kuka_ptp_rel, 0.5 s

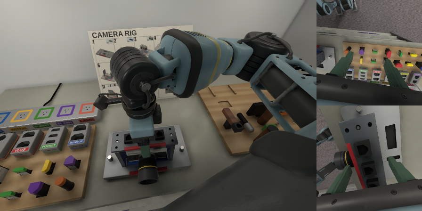R joints 121 30 -84 122 -84 96 21, 389 -89 132, -2 0 -100, 95 -32 -2, 82. L joints 154 62 -93 125 -61 103 -139, 367 271 270, 0 0 -100, 42 91 0, 70. Torso joints 366. Base. Head -27 47. Camera 200 -36 467, 61 -31 -73, -45 -89 0

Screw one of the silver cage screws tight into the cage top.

R: PTP_REL {A1 3.14, A2 6.93, A3 4.86, A4 2.98, A5 6.25, A6 4.00, A7 -3.88}
L: PTP_REL {A1 0.01, A2 -0.12, A3 0.01, A4 -0.01, A5 0.03, A6 -0.02, A7 0.10}
